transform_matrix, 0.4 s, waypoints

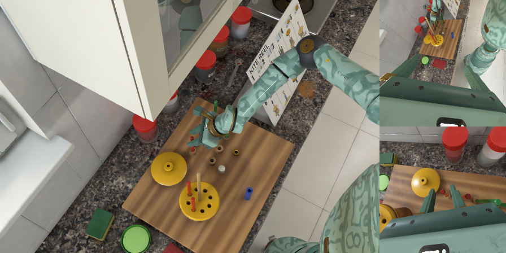R 551 -333 167, 62 -1 -78, -3 -100 -1, 36. L 404 261 511, 7 -74 -67, -88 27 -39, 110. Camera 441 228 1325, 10 -46 -88, -99 -14 -3
right matrix: 0.783 -0.029 0.622 0.551 -0.029 -1.000 -0.011 -0.333 0.622 -0.009 -0.783 0.167; gripper: 0.036
left matrix: -0.471 -0.879 0.068 0.404 -0.613 0.271 -0.742 0.261 0.634 -0.392 -0.667 0.511; gripper: 0.110

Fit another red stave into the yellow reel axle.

right matrix: 0.783 -0.038 0.621 0.551 -0.031 -0.999 -0.023 -0.333 0.621 -0.001 -0.784 0.167; gripper: 0.000
left matrix: -0.474 -0.878 0.069 0.403 -0.618 0.276 -0.736 0.260 0.627 -0.391 -0.674 0.510
